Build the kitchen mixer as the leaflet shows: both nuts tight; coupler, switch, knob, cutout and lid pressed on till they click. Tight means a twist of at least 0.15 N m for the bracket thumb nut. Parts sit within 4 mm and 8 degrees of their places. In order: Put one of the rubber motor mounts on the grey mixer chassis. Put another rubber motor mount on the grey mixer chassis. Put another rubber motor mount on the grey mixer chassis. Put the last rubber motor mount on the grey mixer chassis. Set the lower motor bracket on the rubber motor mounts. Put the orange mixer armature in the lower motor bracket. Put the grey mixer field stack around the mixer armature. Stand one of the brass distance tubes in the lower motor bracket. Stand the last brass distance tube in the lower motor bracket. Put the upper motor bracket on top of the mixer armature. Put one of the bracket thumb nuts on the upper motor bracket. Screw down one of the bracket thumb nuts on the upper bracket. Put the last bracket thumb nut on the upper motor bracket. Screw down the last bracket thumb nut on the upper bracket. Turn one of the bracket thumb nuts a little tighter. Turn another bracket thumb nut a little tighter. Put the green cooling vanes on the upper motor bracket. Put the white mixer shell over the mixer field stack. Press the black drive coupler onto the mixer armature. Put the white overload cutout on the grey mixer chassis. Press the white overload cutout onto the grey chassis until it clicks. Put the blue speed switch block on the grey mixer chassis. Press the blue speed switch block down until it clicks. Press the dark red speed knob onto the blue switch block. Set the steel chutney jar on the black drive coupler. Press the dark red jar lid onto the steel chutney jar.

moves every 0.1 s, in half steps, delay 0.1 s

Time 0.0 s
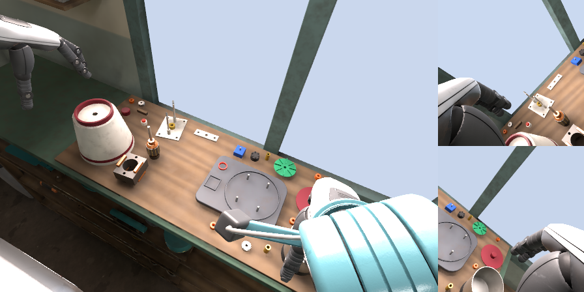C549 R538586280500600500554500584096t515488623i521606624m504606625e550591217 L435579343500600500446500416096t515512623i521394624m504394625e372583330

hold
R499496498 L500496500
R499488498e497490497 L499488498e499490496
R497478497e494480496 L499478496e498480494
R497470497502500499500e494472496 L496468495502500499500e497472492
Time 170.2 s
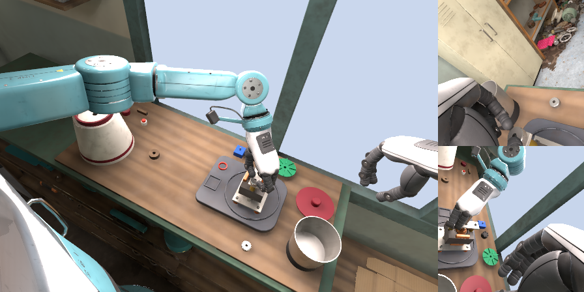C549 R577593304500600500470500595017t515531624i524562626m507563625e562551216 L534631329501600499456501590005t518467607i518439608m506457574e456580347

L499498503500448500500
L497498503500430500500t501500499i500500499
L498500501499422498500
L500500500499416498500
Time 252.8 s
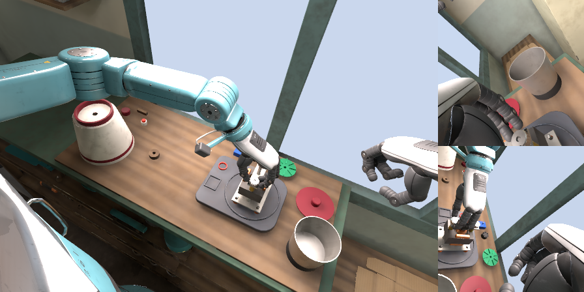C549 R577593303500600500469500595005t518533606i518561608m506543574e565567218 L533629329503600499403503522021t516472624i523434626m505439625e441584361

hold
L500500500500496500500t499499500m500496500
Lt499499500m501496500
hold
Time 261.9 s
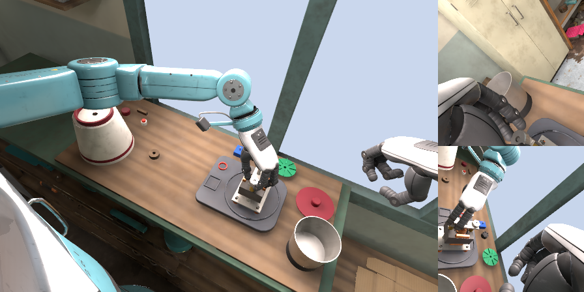C549 R577593304500600500469500595005t518533606i518561608m506543574e565567218 L533629329503600497432504573018t519471625i526438626m506439625e447586356

L500500500500414500500t498504500i499494499m500493500e465498528
L503500501500410500500t497501500i498497499m501493500
L504500501499424498500m500498500
L502498499499456498500
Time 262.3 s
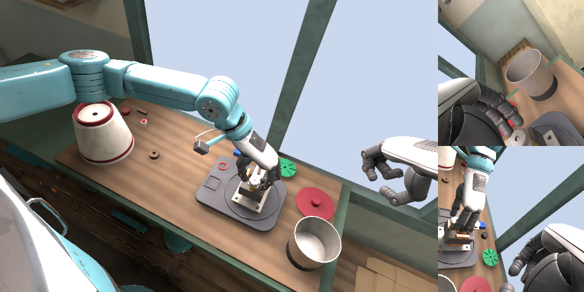C549 R577593304500600500469500595005t518533606i518561608m506543574e565567218 L533629329503600499402503519028t516475625i525432626m506431625e441585361

L500498500i499501500
Lm500501500
hold
Lt499497500i500502500m500502500
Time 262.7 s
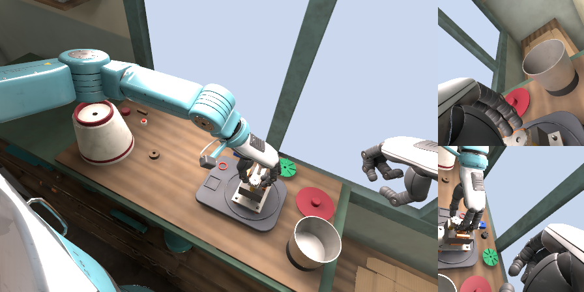C549 R577593304500600500469500595005t518533606i518561608m506543574e565567218 L533629329504600499400504507027t516474625i524433626m506433625e441585361

L500500500500498500500t499494500i500506500m500505500
Lt500494500
L500500500500500500500t500499500i500506500m500505500
L502500499500504500500t500500499i500506500m500505500
Li500501500m500505500
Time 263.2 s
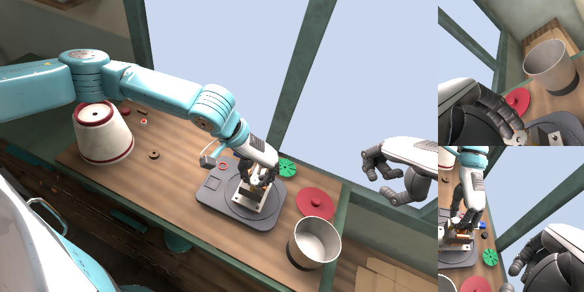C549 R577593304500600500469500595005t518533606i518561608m506543574e565567218 L533629329504600499400504506019t515471625i524438626m506438625e441585361

L500502500500500500500m500505500
L497502499500524500500t500494499i499504499m500501499
L497502499500560500500t501483496i499510497m500505497
L497502499500578500500t502475492i498514495m500509495
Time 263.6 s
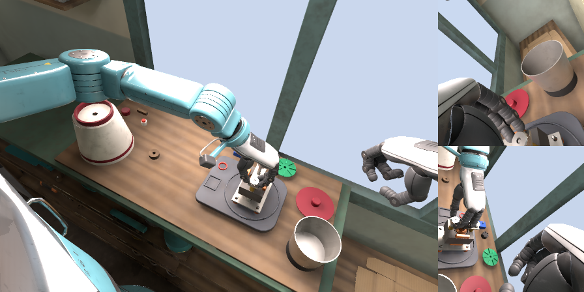C549 R577593303500600500469500595005t518533606i518561608m506543574e565567218 L533629329504600499401504514018t515473625i524439626m506441626e441585361

L497500499500578500500t502472489i497516494m499512494
L497500497500570500500i496517494
L494500496500560500500t498475490i496518493
L494498494500540500500
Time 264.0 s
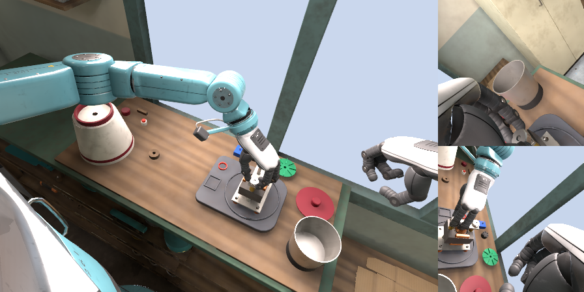C549 R577593304500600500469500595005t518533606i518561608m506543574e565567218 L533629329503600497421504562013t520468624i525439626m505443624e444586358

Lt494476491i496520492
hold
hold
Lt496486495i498512496m501505497
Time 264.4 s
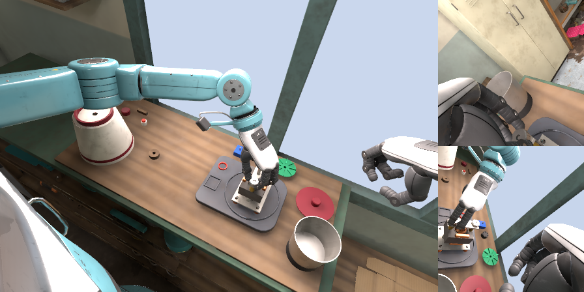C549 R577593304500600500469500595005t518533606i518561608m506543574e565567218 L533629329503600497433505574012t521468624i524438627m504443624e447586355

Lt499498499i500502499m500501499
L494498496t500501500i500499500m500499500
L496498495501498502500t500502500i500499500m500498500
L497500497501466502500t500502500i500498500m500498500
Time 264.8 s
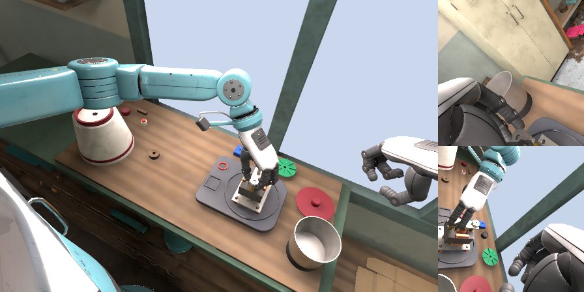C549 R577593304500600500469500595005t518533606i518561608m506543574e565567218 L533629329503600497433504574014t522469624i524437627m504443624e447586355

L499500498501432502500t500502500i500498500m500498500
L500500500500414500500t498505500i500494499m501494500
L502500499500410500500t496504500i500496499m501492500e478498518
L502500499499422498500t495502500i500498499m503493500
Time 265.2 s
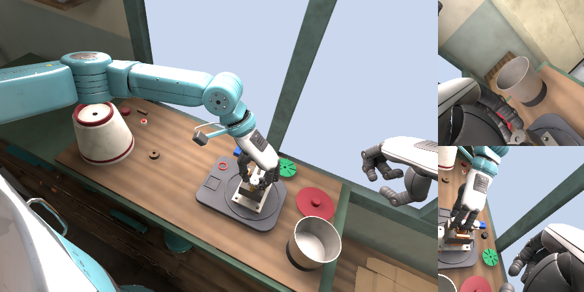C549 R577593304500600500469500595005t518533606i518561608m506543574e565567218 L533629329503600498410503543021t521472624i524434626m504438625e442585360

L503498501499454498500
Lt497500501i500501500m501500501
hold
Lt499500500
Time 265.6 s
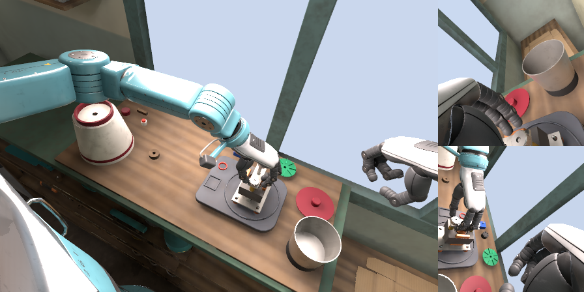C549 R577593303500600500469500595005t518533606i518561608m506543574e565567218 L533629329504600499400504507027t516474624i524432626m506432625e441586361

hold
L500500500500498500500t500494500i500506500m500505500
L500500500500496500500t499495500m500506500
Li500506500m500506500
L499502498500504500500t500501500i500506500m500506500
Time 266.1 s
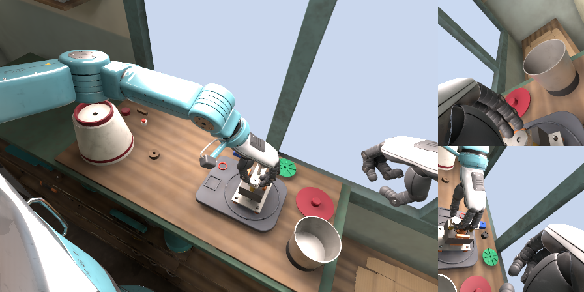C549 R577593304500600500469500595005t518533606i518561608m506543574e565567218 L533629329504600499400504506020t515472625i524436626m506436626e441586361

Li500506500m500506500
L500502500500500500500t500495499i499503499m500502499
L500502500500512500500t501483495i498506497m500505497
L497502499501546502500t502473491i497510496m500509495
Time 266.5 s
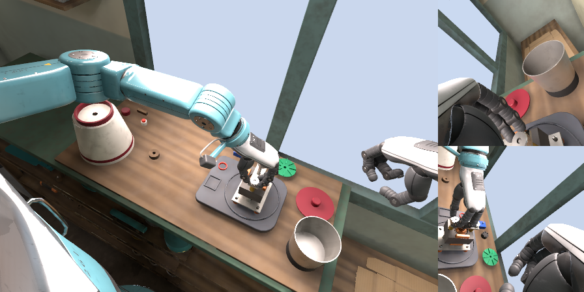C549 R577593304500600500469500595005t518533606i518561608m506543574e565567218 L534629329504600499400504507017t515473625i525440626m506441626e441586361

L497500499500572500500t503471489i498513495m500512494
L497500497500580500500t502473490i498515494
L497500497499574498500t499474490
L496500493500566500500
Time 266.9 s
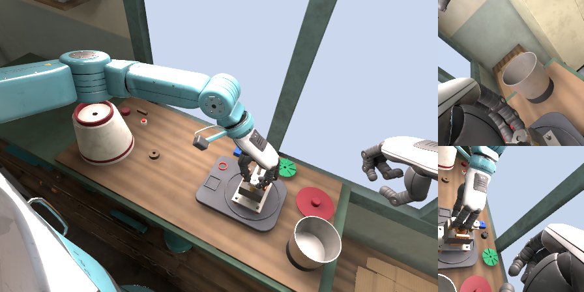C549 R577593304500600500469500595005t518533606i518561608m506543574e565567218 L533629329503600498412504547014t520468624i525438626m506441625e442586360

L493500492500550500500t496475490i496517494m499510495
hold
hold
L494500494501504502500t494476490i497519493m500508495
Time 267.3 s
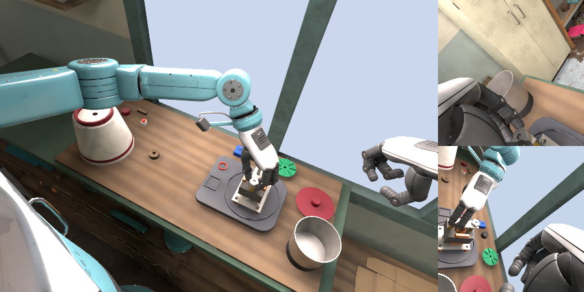C549 R577593304500600500469500595005t518533606i518561608m506543574e565567218 L533629329504600497432505574013t520468624i524437626m505443625e447586356

hold
hold
Lt497481494i498515495m500507497
L496498495501500502500t498493498i500506498m500503499
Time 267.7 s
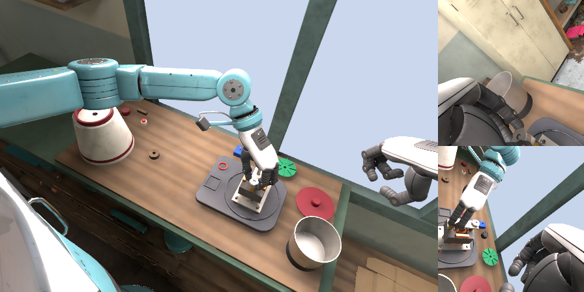C549 R577593304500600500469500595005t518533606i518561608m506543574e565567218 L533629329504600497433505574013t520468624i523437626m505443624e447586355

Lt500501500i500499500m500499500
L496494495501502502500t500501500
L494474496t500501500i500498500m500498500
L497450499501498502500t500502500i500498500m500498500
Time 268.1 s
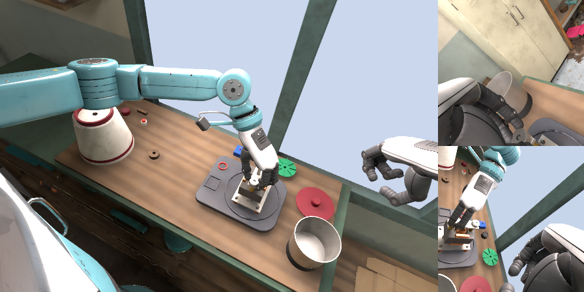C549 R577593304500600500469500595005t518533606i518561608m506543574e565567218 L533629329503600497433505574016t520470624i523435626m505441625e447586355

L507442515501476502500t500504500i500495500m500495500
L516450530500452500500t498503500i500497499m501493500e485462524
L523466543500434500500t496502500
L524482547500426500500t496501500i500501499m501496500
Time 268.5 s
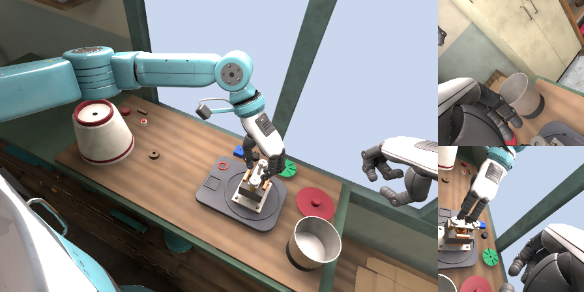C549 R577593304500600500469500595005t518533606i518561608m506543574e565567218 L535617332503600497418504557024t519473624i523432626m505435625e445578359

L523500543500430500500
L519516538500438500500m501499500
L513536527502458499500
L509548514502478499500
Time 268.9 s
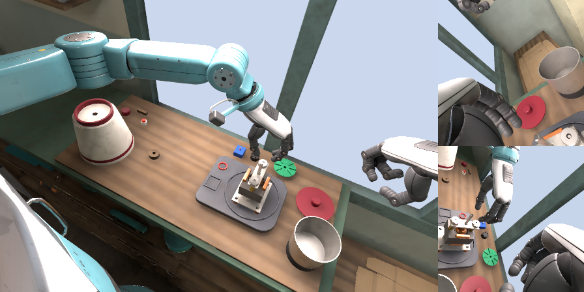C549 R577593303500600500469500595005t518533606i518561608m506543574e565567218 L539618340503600499402503518026t516473624i523433625m506433625e444576361

L503536503500490500500
L501514502t499500500
hold
hold
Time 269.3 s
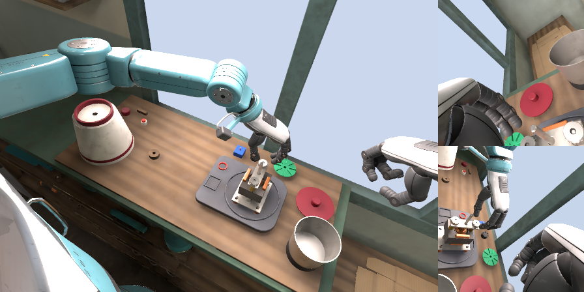C549 R577593304500600500469500595005t518533606i518561608m506543574e565567218 L540624342504600499400504507026t516473624i523433625m506433625e444579360

hold
L499510498500502500500
L497520497
L497522499
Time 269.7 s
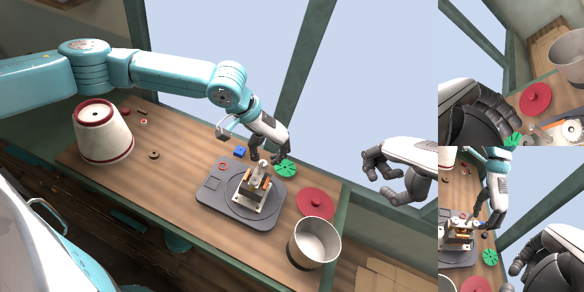C549 R577593303500600500469500595005t518533606i518561608m506543574e565567218 L540626342504600499400504508026t515473624i523433625m506433625e444580360

L500518500
hold
hold
L500500500
